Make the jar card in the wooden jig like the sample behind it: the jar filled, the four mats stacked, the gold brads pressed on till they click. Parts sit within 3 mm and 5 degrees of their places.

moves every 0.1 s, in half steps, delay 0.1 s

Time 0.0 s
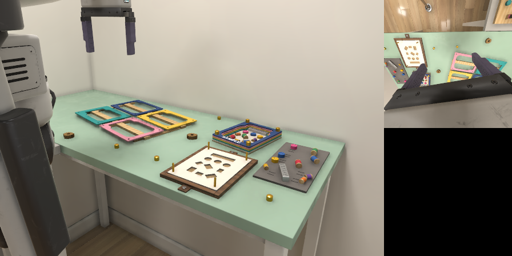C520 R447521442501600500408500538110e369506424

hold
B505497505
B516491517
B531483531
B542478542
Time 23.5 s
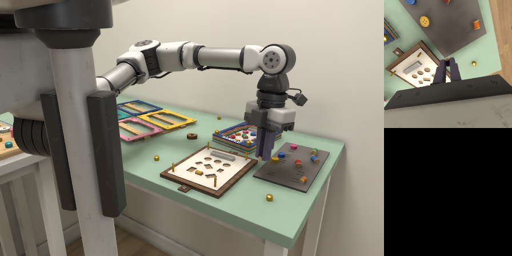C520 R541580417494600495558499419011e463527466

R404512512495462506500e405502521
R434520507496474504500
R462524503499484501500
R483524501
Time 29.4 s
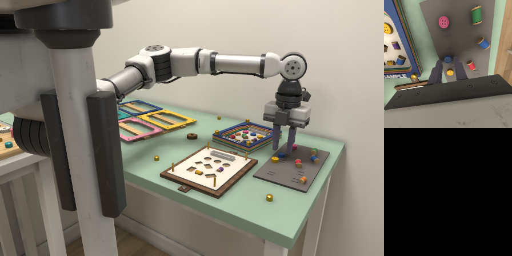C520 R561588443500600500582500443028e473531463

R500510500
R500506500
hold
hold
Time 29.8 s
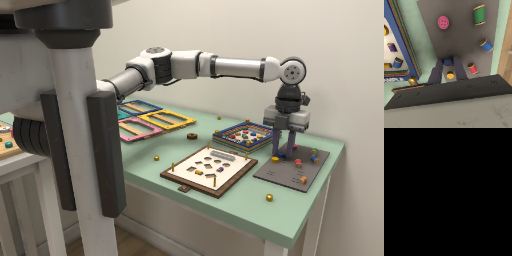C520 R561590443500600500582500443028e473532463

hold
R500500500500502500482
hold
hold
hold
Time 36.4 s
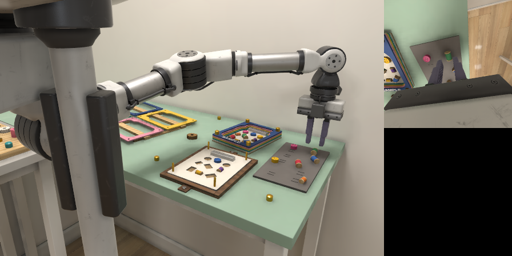C520 R586583448499600500584500445025e496532447

hold
hold
hold
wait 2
R500510500500494500500
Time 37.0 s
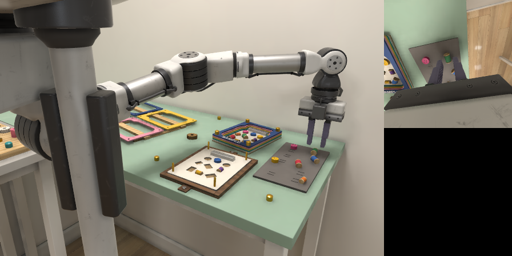C520 R586584448500600500584500445025e496533447

R499522501500490500500
R499528501500492500500
R499524501
R500516500
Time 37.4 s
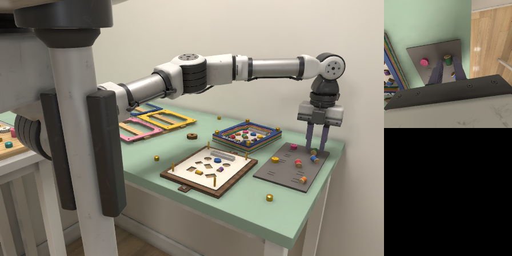C520 R586588449500600500586500449025e496534448

R500510500
hold
hold
hold
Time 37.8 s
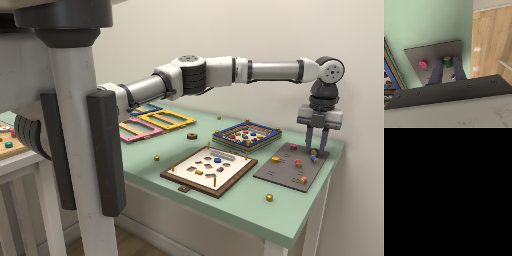C520 R586590449500600500586500449025e495535448

R500500500500500500483
hold
hold
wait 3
R499494499
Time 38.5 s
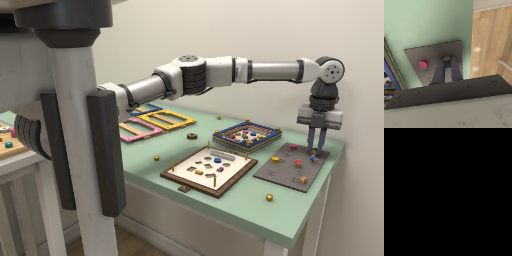C520 R586590449500600500586500449015e495535448

R499480499
R483464495500494500500
R460456487499488501500
R428460480497480500500
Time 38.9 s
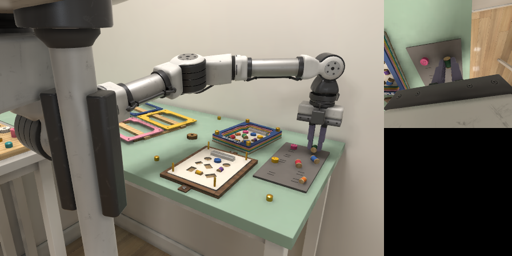C520 R586588448500600500586500450015e494533449

R401472471496472502500
R381484467494466503500
R377494463494464503500
R375498461494462503500e393488548
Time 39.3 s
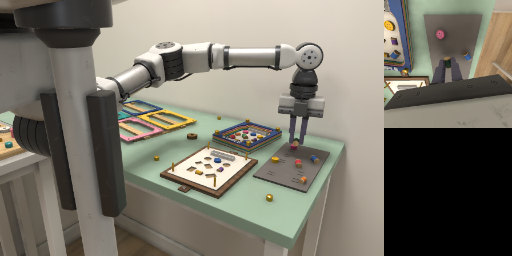C520 R568581443500600498594499467015e478527459

R375500461492462503500
R375500461492464503500
R375500464492464503500
R377500463493464502500
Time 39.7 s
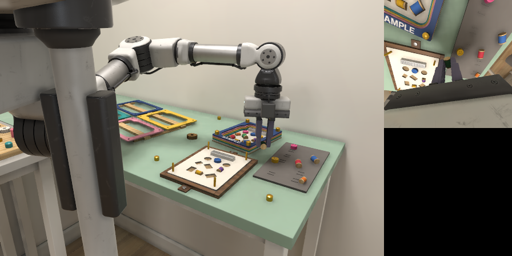C520 R546580437500600495599499489015e456525468

R377504463493462502500
R388508465494466500500
R408512473497472500500
R436516481499480501500e441504500
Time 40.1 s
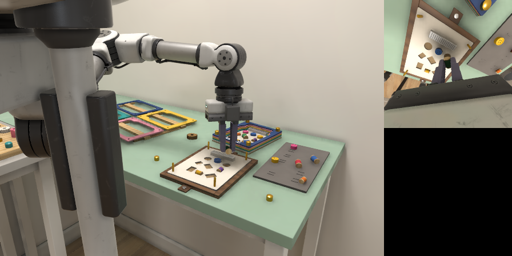C520 R521581429502600491599500514015e434521470

R460518487499488501500
R479518494
R491514498500498500500
hold
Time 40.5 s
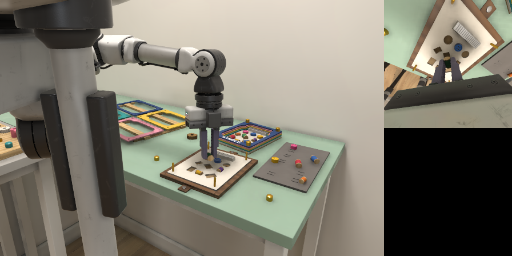C520 R509584426503599490597500526015e425522470

hold
hold
R500500500
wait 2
R500510500
R500518500
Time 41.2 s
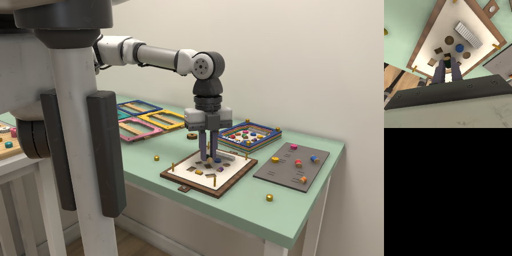C520 R509585426503599490596500526015e425522470

R500520500
R501512501
R500506503
R499504504
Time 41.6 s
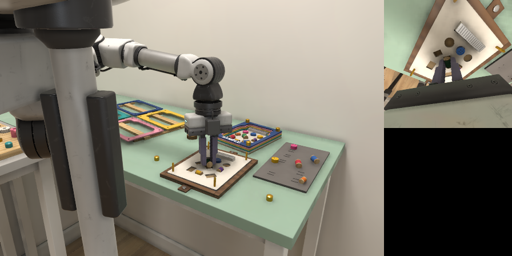C520 R509589426503599490596500526015e425524471

R499504501504500501500
R500506500511500502500
R500506500516500504500
R500504500514498505500
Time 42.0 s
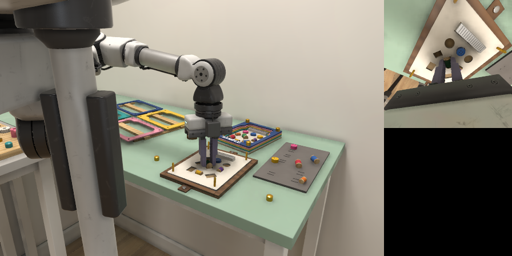C520 R509589426502600493596500526015e427522470

hold
hold
R500500500
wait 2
R500500500500502500510
hold
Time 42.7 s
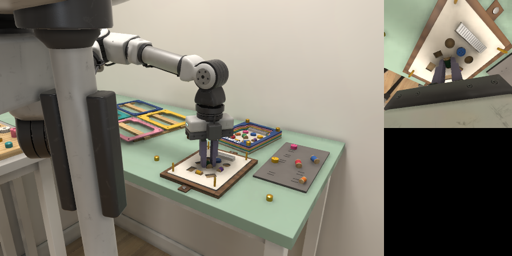C520 R509590426500600500596500527015e430519469

hold
hold
hold
hold
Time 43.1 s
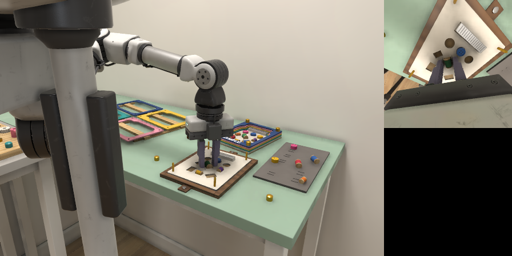C520 R509590426500600500596500526025e430519470

R500492500
R500478500
R517466502
R544460505500502500500e540512504
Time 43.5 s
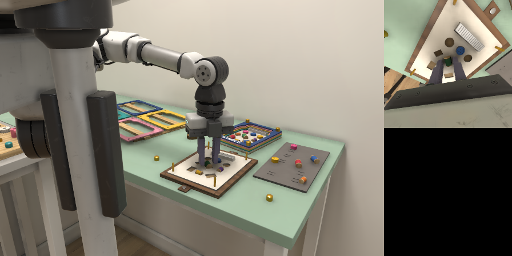C520 R509587426500600500596500526025e430518469

R580468511500506500500e577530508
R611482515500508500500e602530504
R630494519500510500500e614516491
R635500519500510500500e618512481
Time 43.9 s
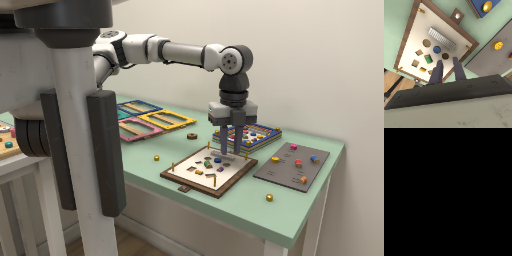C520 R523582428500600499597500523025e442522470

R635500519501510499500e615514473
R638500518501510499500
R638502518501510499500
R637502520501510499500
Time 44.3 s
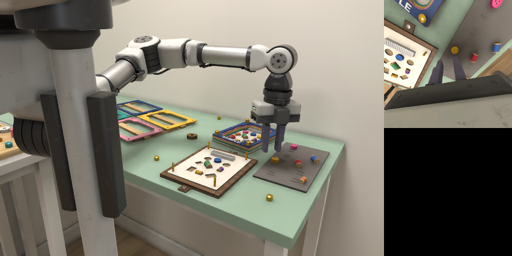C520 R553582432499600499599501515025e466525465

R625502518500510497500
R604504514500508497500
R574508511501506499500e562506456
R549512509
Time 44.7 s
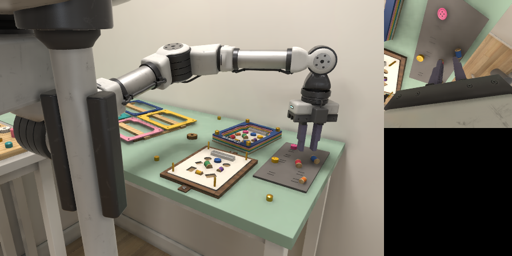C520 R576582435499600499600501509025e486528454

R527512506501502499500
R511512502
hold
hold
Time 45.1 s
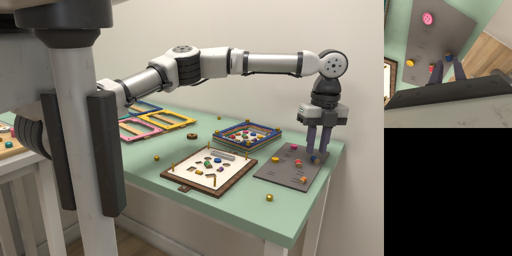C520 R581584435500600500600500508025e492529450

hold
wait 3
R503510500500498500500
R504522501500496500500
R503528500500496500500
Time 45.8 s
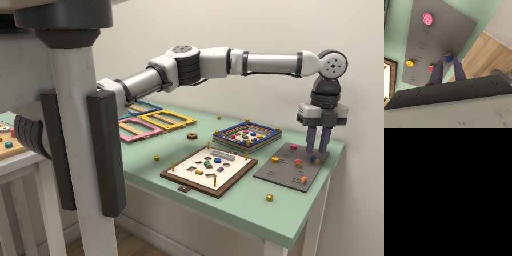C520 R581585435500600500600500508025e492530450

R501524501
R500516500
R500510500
hold
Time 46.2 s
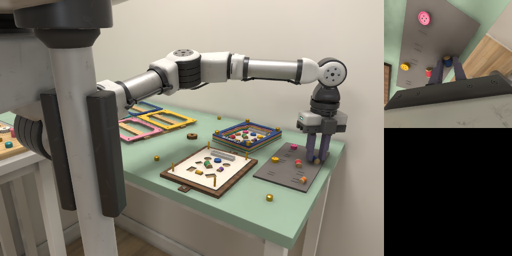C520 R582590436500600500599500510025e492532450

hold
R500500500
hold
hold
R500500500500500500484
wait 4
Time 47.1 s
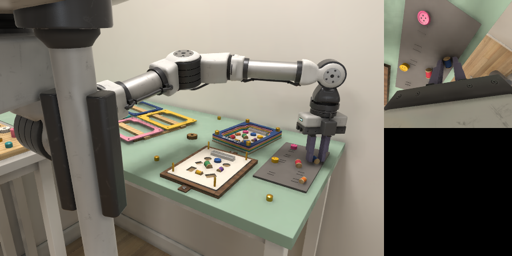C520 R582590436500600500599500510024e492532450

hold
R500492500
R499480499500500500494
R486464495500508500500
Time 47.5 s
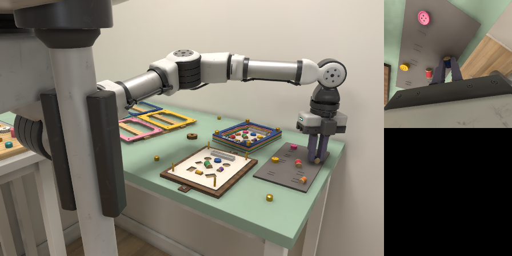C520 R582589436500600500599500510015e492532450

R461456489499522499500
R433460482499538499500
R408472473497550500500
R394486465496560502500
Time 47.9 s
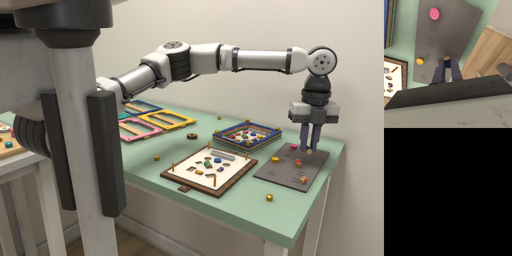C520 R573582433501600500600499492015e486527454

R385494462494564503500
R385498462493564505500
R385500462493564505500
R385502462493564505500
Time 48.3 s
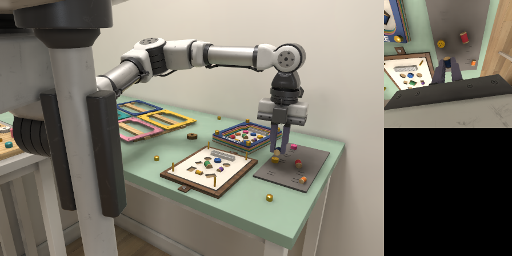C520 R550580426498600496587500451015e470526463

R384502464495564506500
R385502465495564506500
R385504465497566506500e440520521
R395508469499560504500
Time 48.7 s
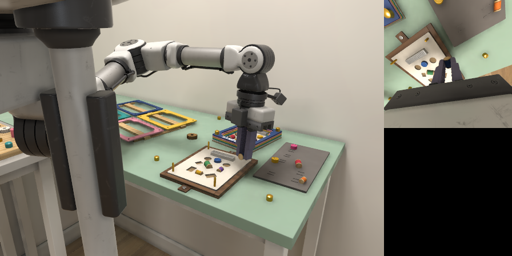C520 R527581419494600495558500418015e456527469

R414512475499548504500
R440516483497534503500
R463520487499522501500
R480518492499512501500
